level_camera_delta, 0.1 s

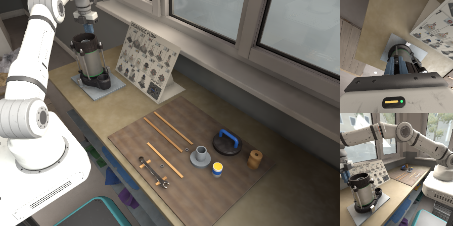R -428 570 1225, 0 100 1, 96 0 -28, 12. Base. Camera 809, 0 68 73, 100 1 0

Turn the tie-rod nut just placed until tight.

R503500500500529500510 B500500500
